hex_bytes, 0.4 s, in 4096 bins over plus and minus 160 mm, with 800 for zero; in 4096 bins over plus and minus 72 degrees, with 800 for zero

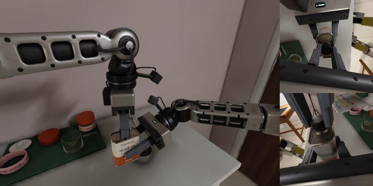R -39 286 282, -84 35 -41, -44 0 90, 43. L -40 219 281, 0 100 -1, 11 -1 -99, 26. Base. Camera 426, 0 38 92, 100 0 0

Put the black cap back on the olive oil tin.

800800800800800800B1880A8068088007FED28FFF800800800
